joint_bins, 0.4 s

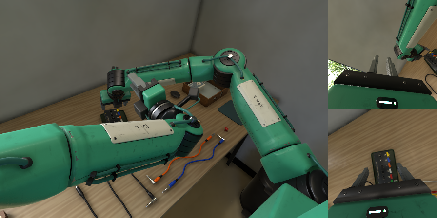R joints 109 30 -122 80 83 -64 77, 774 -257 131, 40 -20 -89, -42 -91 1, 84. L joints 126 -1 -104 112 28 -89 -142, 554 -164 415, 97 -23 4, -2 -24 -97, 24. Torso joints 521. Camera 224 149 735, 43 -61 -67, -75 -65 12

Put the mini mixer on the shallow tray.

130 128 130 127 130 125 125 195 128 128 128 128 128 128 128 56 128
